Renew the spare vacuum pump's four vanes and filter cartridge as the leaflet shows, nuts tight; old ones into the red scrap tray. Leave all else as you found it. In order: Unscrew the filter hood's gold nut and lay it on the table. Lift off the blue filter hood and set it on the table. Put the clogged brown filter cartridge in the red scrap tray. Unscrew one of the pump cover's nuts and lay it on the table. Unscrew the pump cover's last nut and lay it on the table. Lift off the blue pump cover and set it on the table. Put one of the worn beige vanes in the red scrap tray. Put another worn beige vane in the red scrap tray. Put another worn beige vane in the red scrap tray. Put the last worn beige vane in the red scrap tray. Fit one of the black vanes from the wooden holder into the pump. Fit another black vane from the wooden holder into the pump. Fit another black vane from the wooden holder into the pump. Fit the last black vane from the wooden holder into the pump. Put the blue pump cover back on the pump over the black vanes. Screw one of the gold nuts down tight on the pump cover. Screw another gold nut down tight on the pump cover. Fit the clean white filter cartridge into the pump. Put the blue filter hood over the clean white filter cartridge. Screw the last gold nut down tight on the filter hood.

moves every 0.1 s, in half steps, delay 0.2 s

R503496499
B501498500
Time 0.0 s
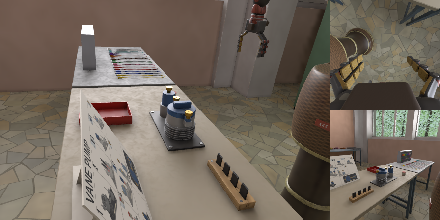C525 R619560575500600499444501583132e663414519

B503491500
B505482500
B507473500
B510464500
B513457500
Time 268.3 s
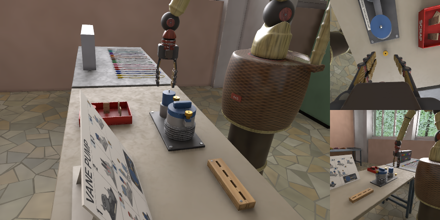C525 R508591524500600499401500488059e557433529

R502518505501484503500
R504502501
hold
hold
hold
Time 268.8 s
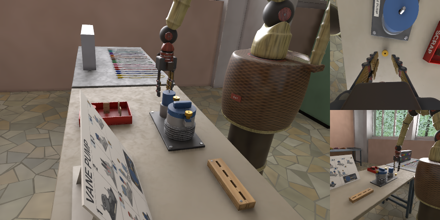C525 R507606528500600500411500454043e551441530

R502512501
R502526501
R503542499
R498546499
R503542499
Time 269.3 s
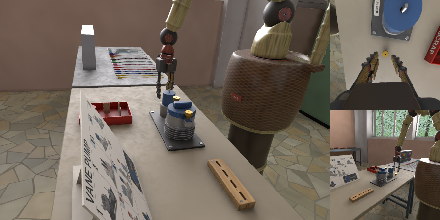C525 R507609528500600500411500454043e549443530

R502526501
R503510499
hold
hold
R502496501500500500460
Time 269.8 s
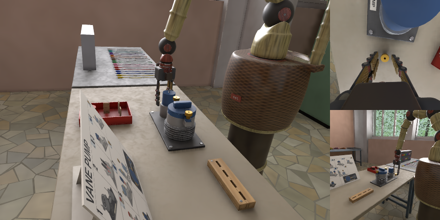C525 R506619528500600500411500454043e544451530

R502496501500500500460
R502496501500500500460
hold
R503496499500500500461
hold
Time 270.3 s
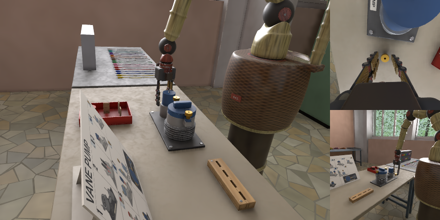C525 R506618528500600500411500454040e544451530

hold
hold
hold
hold
R503478499499492502500
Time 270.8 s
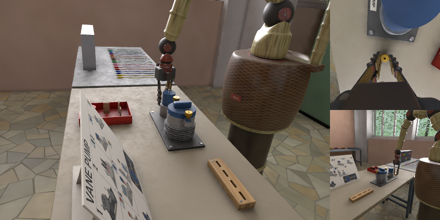C525 R507618528500600500411500454024e544451530

R503456497499480502500
R504426491500462500500
R507406483501448498500
R508392475501438498500
R510392468501434498500
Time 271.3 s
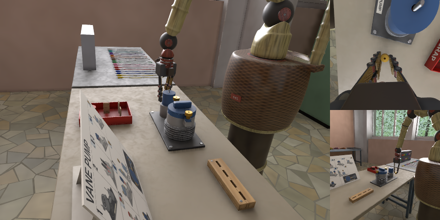C525 R507611527499600500419499442024e549444530

R510394457500434500500
R515406446500434500500
R518434426501436498500
R521464412501440498500
R516486420498452499500
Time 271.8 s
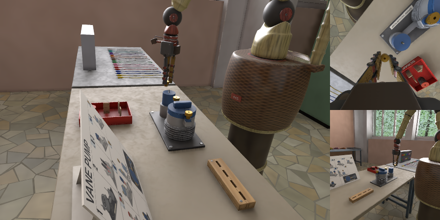C525 R509584518499600500465500406024e565425525

R512494442498466499500
R509498471498482499500
hold
hold
hold
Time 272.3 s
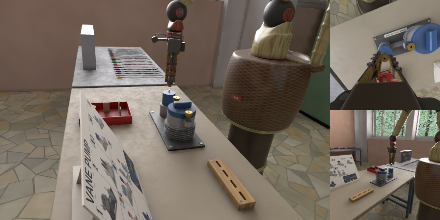C525 R512579500500600501502501400024e569423517

R500510500500496500500
R498522499500494500500
R498524499500494500500
R500518500
R504508501
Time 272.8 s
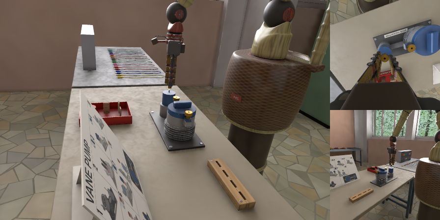C525 R512582501500600500505500400024e567424516

hold
hold
hold
hold
R502504501
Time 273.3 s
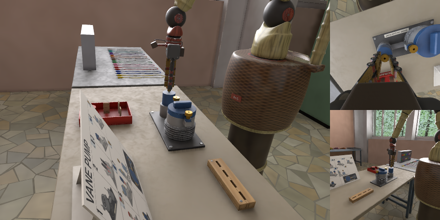C525 R512585501500600500506500400024e566426516

R502510501
hold
R502502501
hold
hold
